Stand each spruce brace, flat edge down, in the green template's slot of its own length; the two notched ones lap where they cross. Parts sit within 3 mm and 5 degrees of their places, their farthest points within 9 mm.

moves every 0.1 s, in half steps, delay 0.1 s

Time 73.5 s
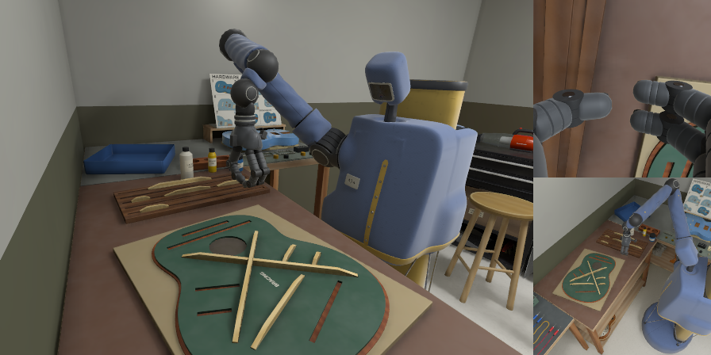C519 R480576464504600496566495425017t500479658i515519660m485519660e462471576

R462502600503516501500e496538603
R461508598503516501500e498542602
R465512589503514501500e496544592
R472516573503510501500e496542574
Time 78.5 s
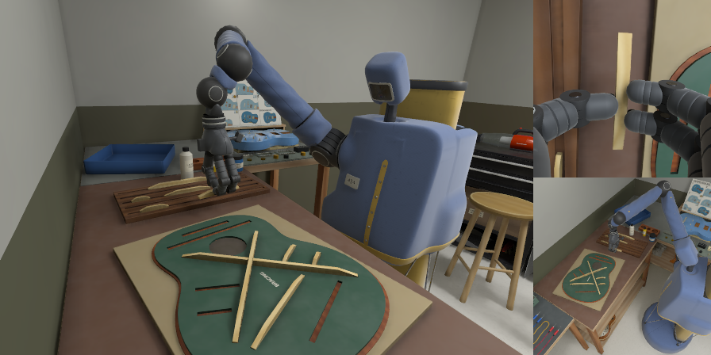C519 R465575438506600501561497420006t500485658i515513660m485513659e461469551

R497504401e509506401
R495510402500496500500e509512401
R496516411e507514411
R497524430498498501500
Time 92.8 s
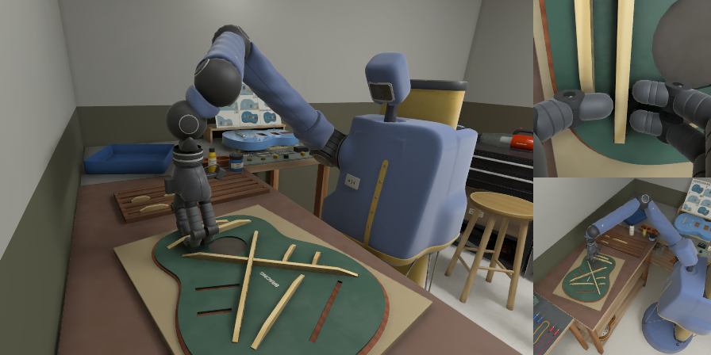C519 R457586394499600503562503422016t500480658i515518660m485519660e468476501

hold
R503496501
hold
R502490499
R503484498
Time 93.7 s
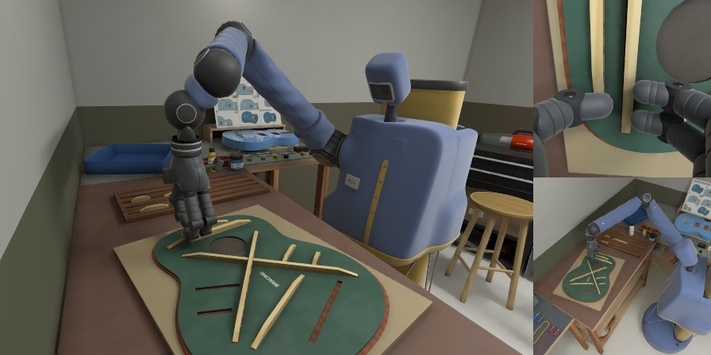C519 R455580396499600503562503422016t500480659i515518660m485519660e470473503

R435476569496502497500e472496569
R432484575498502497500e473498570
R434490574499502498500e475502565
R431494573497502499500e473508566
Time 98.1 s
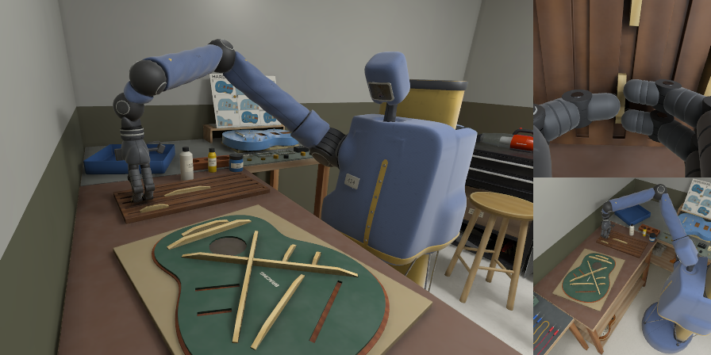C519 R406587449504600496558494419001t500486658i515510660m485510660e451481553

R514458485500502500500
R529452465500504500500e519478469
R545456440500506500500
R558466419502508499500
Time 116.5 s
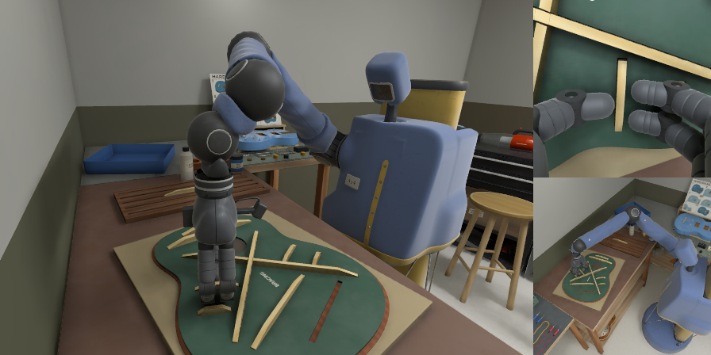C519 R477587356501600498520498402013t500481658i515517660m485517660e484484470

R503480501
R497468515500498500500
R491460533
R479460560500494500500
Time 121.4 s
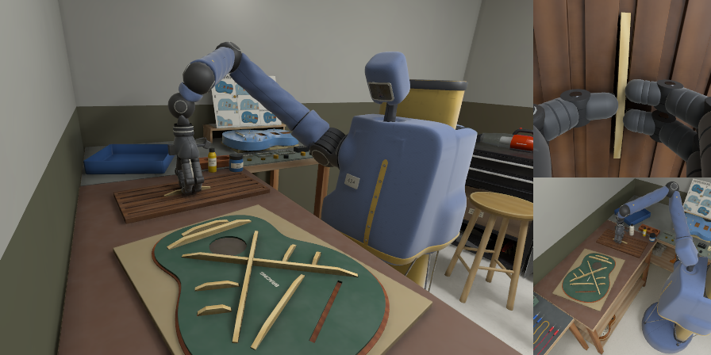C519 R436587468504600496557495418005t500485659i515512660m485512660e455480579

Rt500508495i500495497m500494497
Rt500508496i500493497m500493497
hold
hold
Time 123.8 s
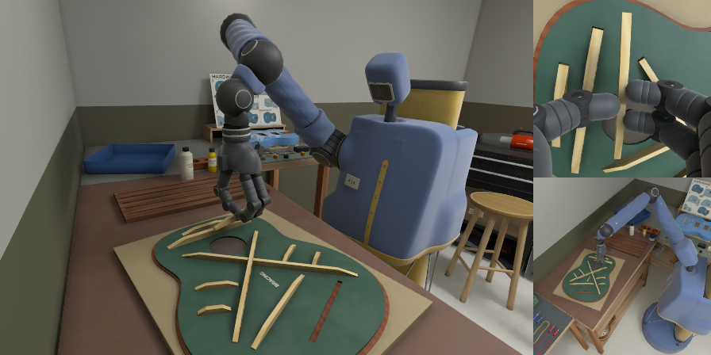C519 R485575401505600500576496435002t500487658i515512660m485512660e473465512

R569498411500490500500e546508410
R571498410500490500500e550510410
R571498410500488500500e556510411
R569498411500488500500e558514412
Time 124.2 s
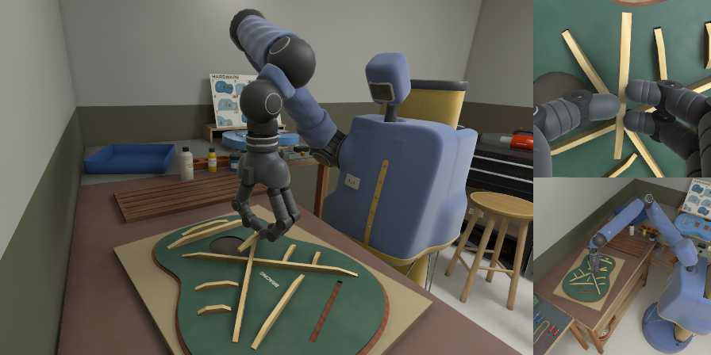C519 R499575382505600502581497441002t500487658i515512660m485512660e484466493

R569498411500490500500e562516415
R569502411498490501500e565520415
R570508412498490501500e567524416
R566514414500490500500e568530418
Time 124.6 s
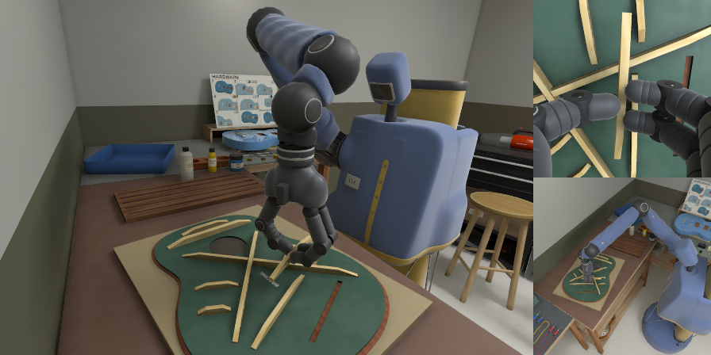C519 R513576363505600503585497448002t500487658i515512660m485512660e498468474

R555520430500492500500
R541526447
R524526473498498501500
R508520491
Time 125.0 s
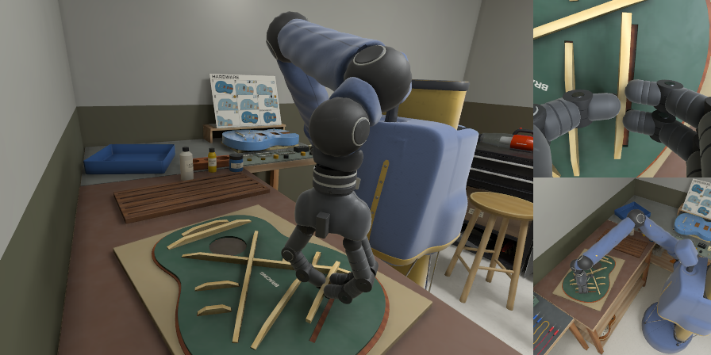C519 R524580348505600504588498452002t500487658i515512660m485512660e510474459

R501508502
hold
hold
hold
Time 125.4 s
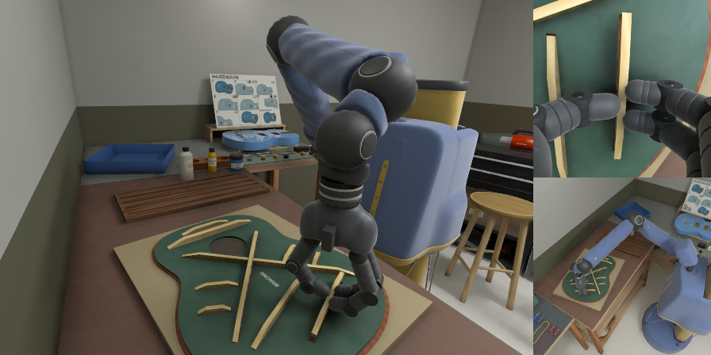C519 R525583347505600503588497453002t500487658i515512660m485512660e510476457

hold
hold
R501498502
R499500503
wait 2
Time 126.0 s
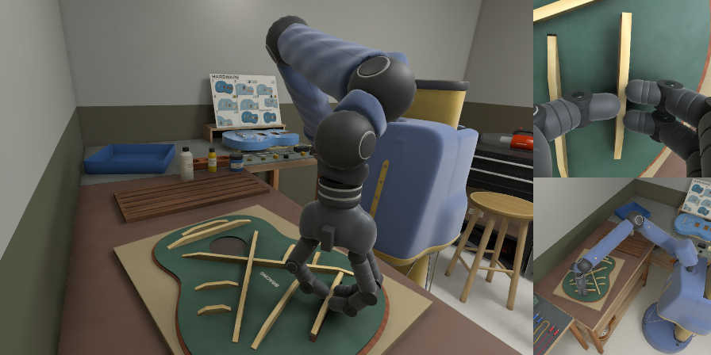C519 R524583347505600503588497453002t500487658i515512660m485512660e509476458

hold
R503502501
R503506501499500498500
R501508502
R501508502
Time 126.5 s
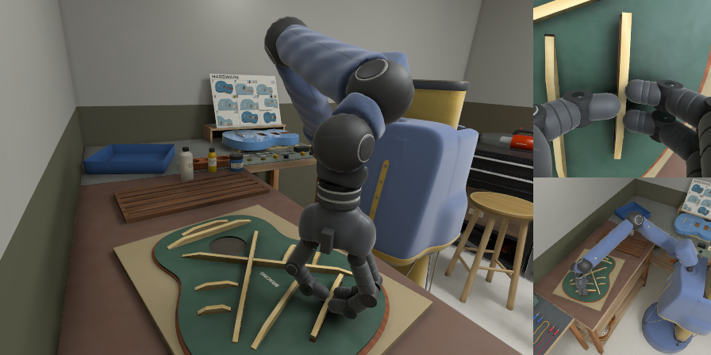C519 R525585347505600503588497453002t500487658i515512660m485512660e509477457

R503506501498500501500
R502504499497500502500
R499500498495500503500
R500500500
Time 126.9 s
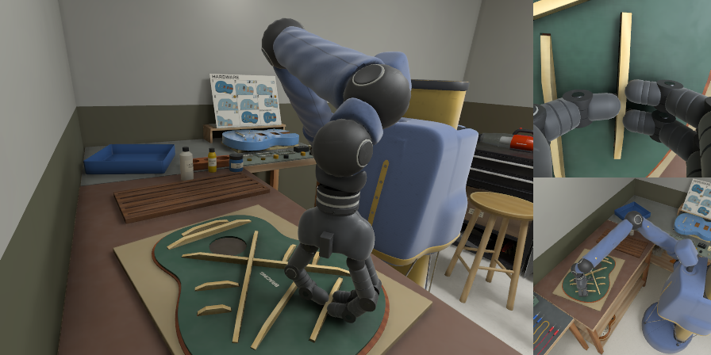C519 R525586346505600501588497453002t500487658i515512660m485512660e507477458

R501500502497500502500
R503502501
hold
hold
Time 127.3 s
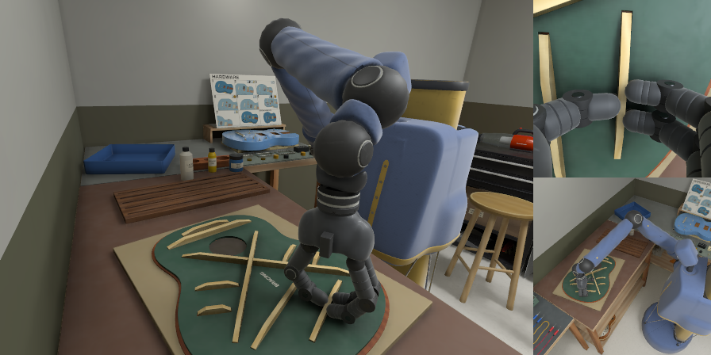C519 R524587346504600500588497453002t500487658i515512660m485512660e505477459

hold
Rt500504498i500497498m500497498
Rt500500499i500499500m500499500
Rt500498500i500501500m500501500
Rt500497500i500503500m500503500
Rt500497500i500504500m500504500
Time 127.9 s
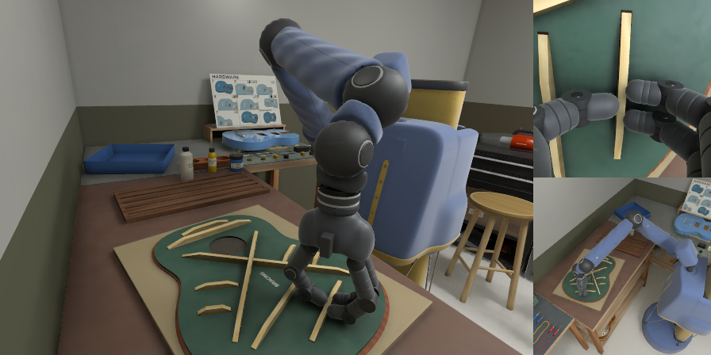C519 R524587346504600500588497453005t500485658i515513660m485513660e505477459

Rt500495500i500505500m500505500
Rt500496500i500504500m500504500
hold
hold
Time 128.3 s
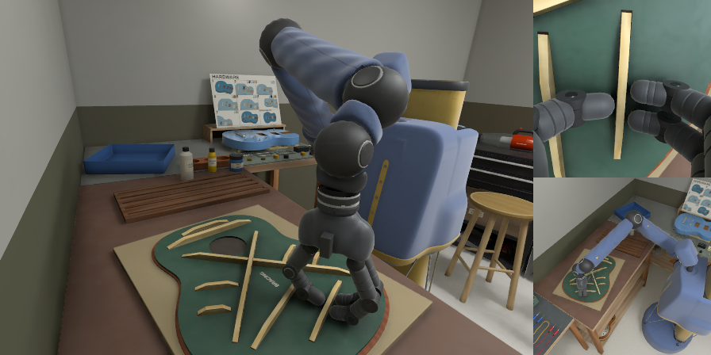C519 R524587346504600500588497453014t500481658i515517660m485517660e505477459

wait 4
R501496502
hold
hold
R503492501
R503484501
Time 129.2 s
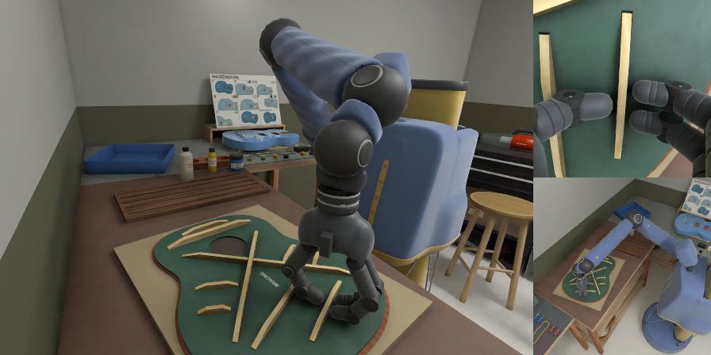C519 R524587346504600500588497453016t500480658i515518660m485518660e505477459

R501468502
R500452504
R499432510e524468518
R496414521e527458528
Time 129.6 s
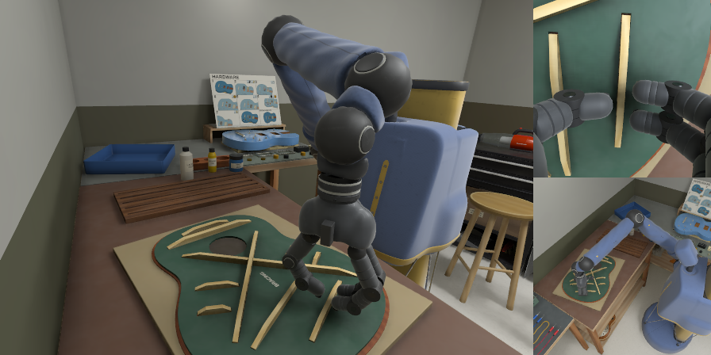C519 R524581347504600499588497453016t500480658i515518660m485518660e507475460

R493402529e526452538
R490402535
R488412536
R489426534
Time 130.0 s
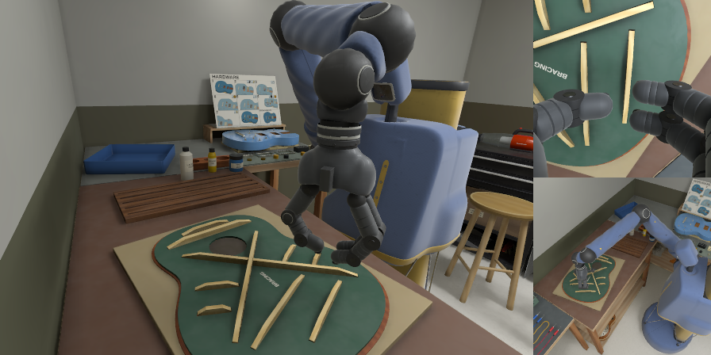C519 R523562352503600499588497453016t500480658i515518660m485518660e512464469

R491446526
R495466516
R499482507
hold
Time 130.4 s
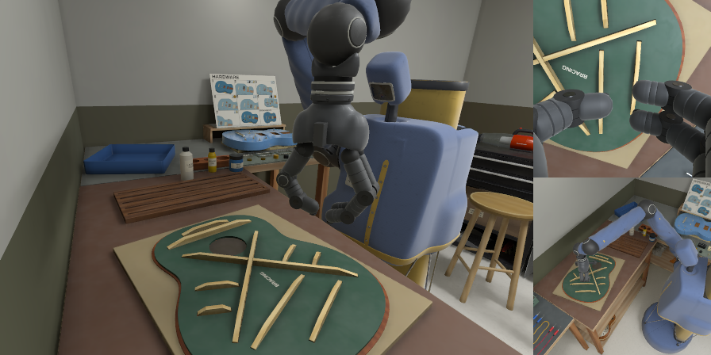C519 R520550357504600499588496453016t500480658i515518660m485518660e515458475

hold
hold
hold
hold
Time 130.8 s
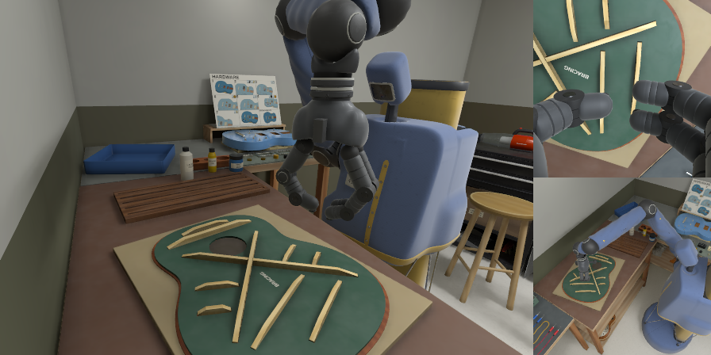C519 R520550358504600499588497453016t500480658i515518660m485518660e515458475

hold
hold
hold
hold
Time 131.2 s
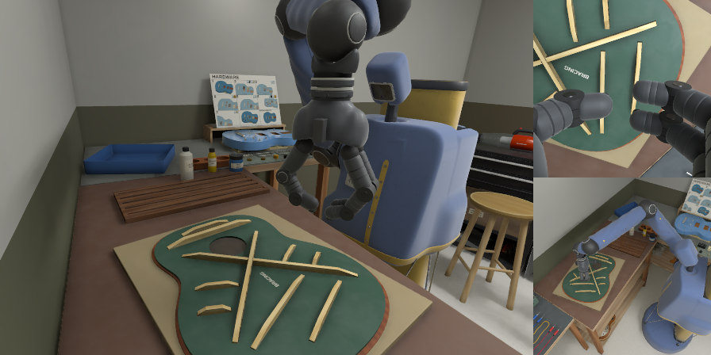C519 R520550358504600500588497453016t500480658i515518660m485518660e515458475

hold
hold
hold
hold
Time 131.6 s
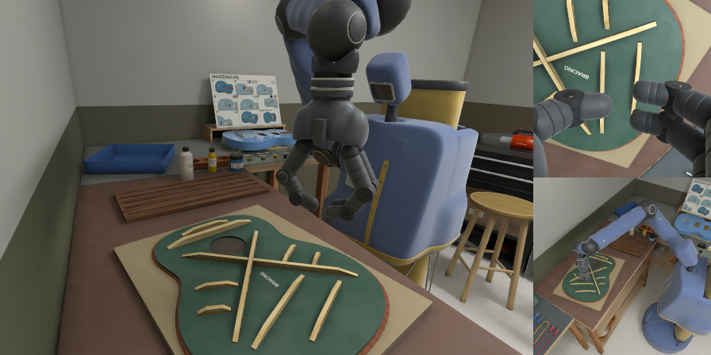C519 R520550358504600500588497453016t500480658i515518660m485518660e515458475

done
